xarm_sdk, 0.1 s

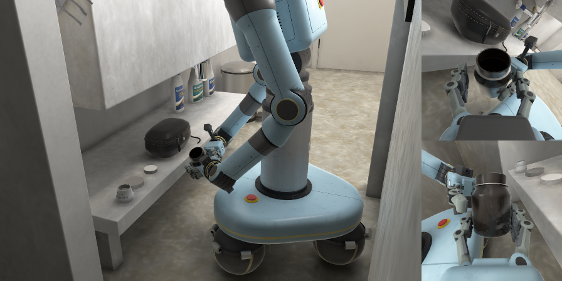R 278 65 2, -7 99 -12, 97 4 -23, 69. L 284 70 27, 66 -72 -22, -55 -67 50, 90. Camera -270 1203 657, 38 -83 -40, -92 -40 -3
right.set_servo_cartesian([278.0, 64.5, 2.1, -118.4, -75.0, 31.3])
right.set_gripper_position(567)
left.set_servo_cartesian([283.8, 70.0, 26.5, 114.1, -56.9, 22.2])
left.set_gripper_position(737)

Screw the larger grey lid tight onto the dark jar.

right.set_servo_cartesian([277.9, 64.5, 2.6, -118.3, -75.0, 31.3])
right.set_gripper_position(461)
left.set_servo_cartesian([267.7, 92.5, 35.2, 115.7, -54.2, 21.4])
